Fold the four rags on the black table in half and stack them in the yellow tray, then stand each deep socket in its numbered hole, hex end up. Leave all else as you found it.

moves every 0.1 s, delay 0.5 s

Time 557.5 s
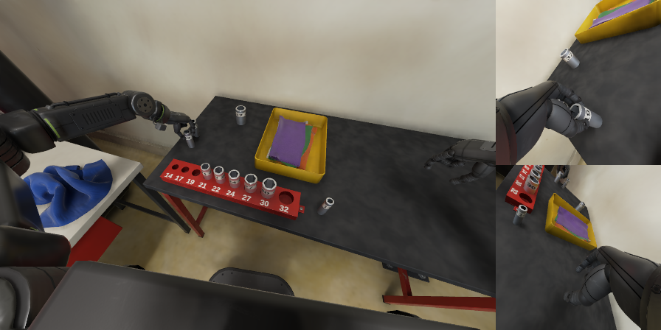C552 R615581307511599508439500579025t512513605i513566605m505537562r492534556l482533550e627549214 L439609372500600500432500427020t513474604i520443605m505442605r492467549l482467545e389548292 E508552

L500477499
L500470499r500499499
L500465498
L501462498
L501461496
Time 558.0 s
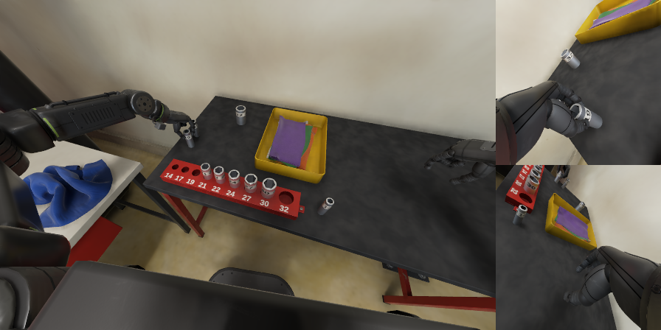C552 R615581307511599508439500579025t512513605i513566605m505537562r492534556l482533550e627549213 L439608372500600500432500426020t513475604i520443605m505442605r492466548l482465543e389548292 E508552

L502461493
L503464488e497486494
L506470481
L509479474
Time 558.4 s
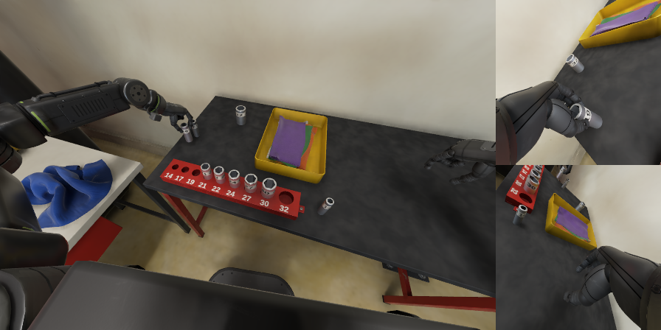C552 R615581307511599508439500579025t512513605i513566605m505537562r492534556l482533550e627549213 L439599372500600500432500426020t513475604i520443605m505442605r492465547l482465543e388546291 E508552

L511488468
L512494465
L513497464
L513499463
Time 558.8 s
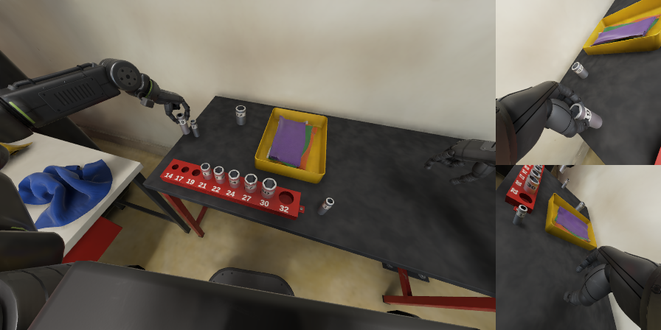C552 R615581307511599508439500579025t512513605i513566605m505537562r492534556l482533550e627549213 L440588370500600500432500426019t513475604i520443605m505442605r492465547l482465543e387543289 E508552

L513499463
L513499463
L513499463
L513499463
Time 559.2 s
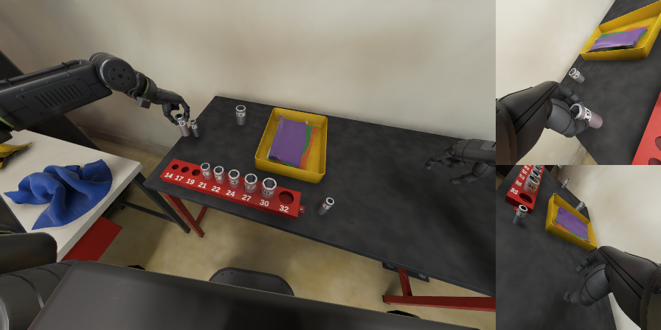C552 R615581307511599508439500579025t512513605i513566605m505537562r492534556l482533550e627549214 L443584361500600501432500426019t513475604i520443605m505442605r492465547l482465543e384541284 E508552

L513499463
L513501464
L512508467
L510517473
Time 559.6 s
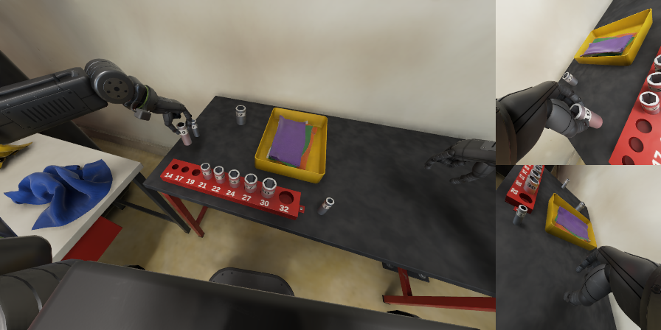C552 R615581307511599508439500579025t512513605i513566605m505537562r492534556l482533550e627549214 L447584350500600501432500426019t513475604i520443605m505442605r492465547l482465543e380542279 E508552

L506526482
L503531490
L501532495t503479492r499499499
L500529498
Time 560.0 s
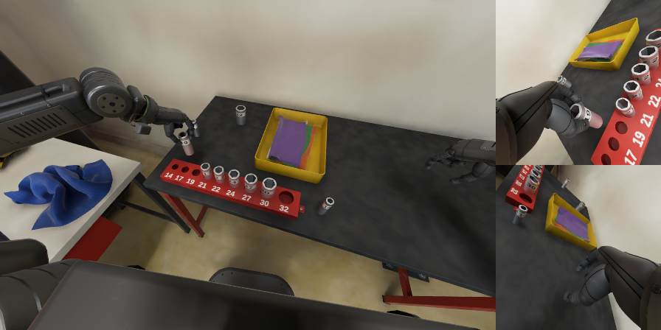C552 R615581307511599508439500579025t512513605i513566605m505537562r492534556l482533550e627549214 L452584338500600501432500426019t513475604i520443605m505442605r492465547l482465543e378543275 E508552

L499523499e501500501
L499518499e501499502
L499510499e501500502
L500505499500499500500e500501501
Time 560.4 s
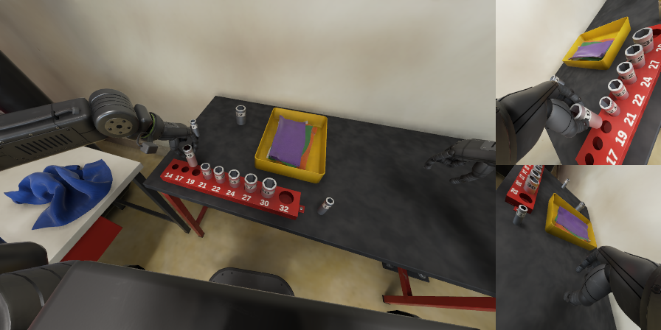C552 R615581307511599508439500579025t512513605i513566605m505537562r492534556l482533550e627549214 L454592333500600500432500426019t513475604i520443605m505442605r492465547l482465543e377546273 E508552

hold
hold
hold
hold
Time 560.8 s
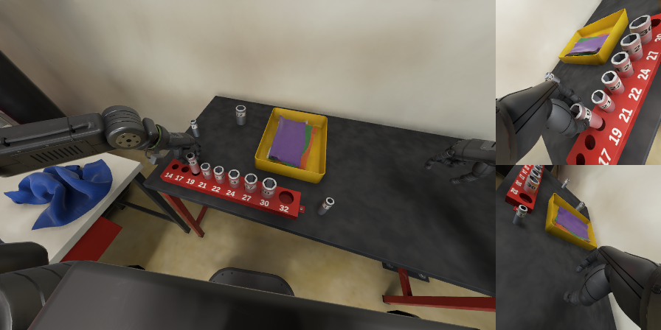C552 R615581307511599508439500579025t512513605i513566605m505537562r492534556l482533550e627549214 L454600333500600500432500427019t514475604i520443605m505442605r491464547l482465543e377547273 E508552

L499499498
L498499498
L497499498
hold
L498501499
L499503499
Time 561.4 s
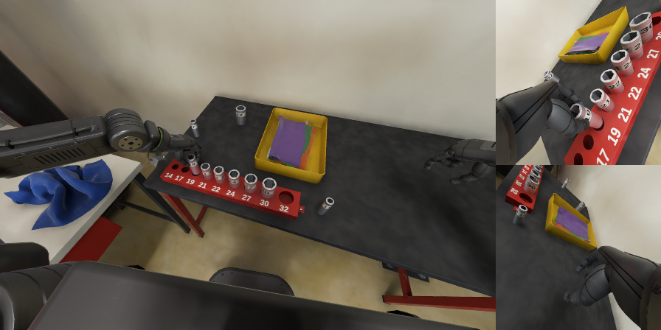C552 R615581307511599508439500579025t512513605i513566605m505537562r492534556l482533550e627549214 L454601333500600500433500426019t514475604i520443605m505442605r491464547l482465543e377547273 E508552

L499505499
L500505499
L500506499
L500505499
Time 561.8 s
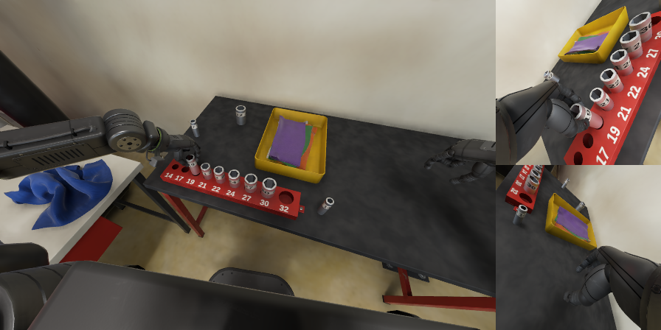C552 R615581307511599508439500579025t512513605i513566605m505537562r492534556l482533550e627549214 L453601333500600500433500426019t514475604i520443605m505442605r491464547l482465543e377547272 E508552

L500506499
L500505499
L500506499
L499506499
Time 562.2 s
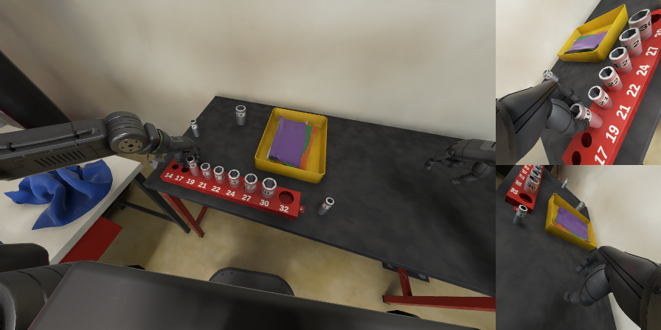C552 R615581307511599508439500579025t512513605i513566605m505537562r492534556l482533550e627549214 L453603332500600500433500426019t514475604i520443605m505442605r491464547l482465543e377548272 E508552

L499506499
L499505499
L500505499
L500505499
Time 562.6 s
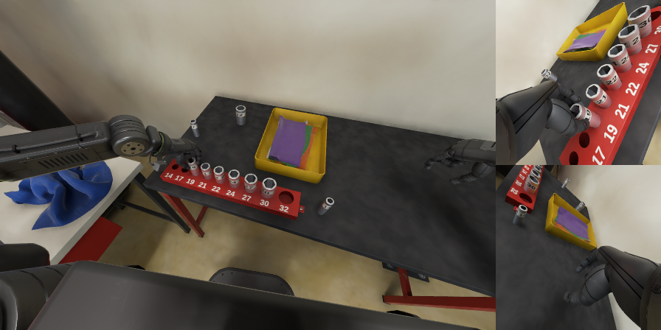C552 R615581307511599508439500579025t512513605i513566605m505537562r492534556l482533550e627549214 L453605332500600500433500426019t514475604i520443605m505442605r491464547l482465543e377548273 E508552

L500506499
L500506499
L500499499
hold
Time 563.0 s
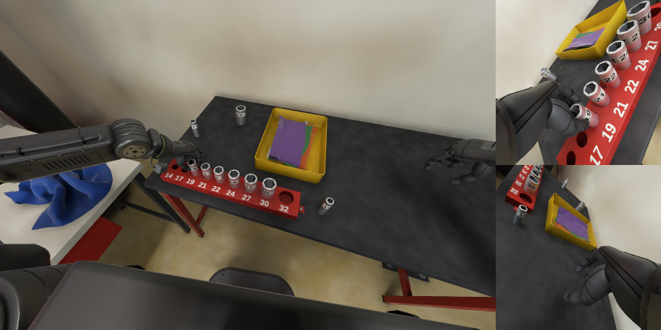C552 R615581307511599508439500579025t512513605i513566605m505537562r492534556l482533550e627549214 L453607332500600500433500426019t514475604i520443605m505442605r491464547l482465543e377549273 E508552

hold
hold
hold
hold
